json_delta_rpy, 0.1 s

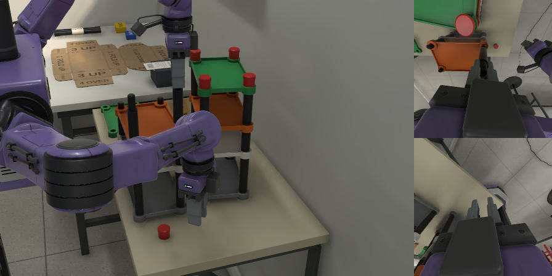R 401 -300 151, 0 0 -100, -64 -77 0, 22. L 422 -84 381, 0 0 -100, -19 -98 0, 17. Base. Camera 137 -1114 821, 29 83 -49, 95 -32 1

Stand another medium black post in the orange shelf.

{"left": {"position": {"x": 0.8, "y": -0.3, "z": -8.0}, "grip": 0.00}}
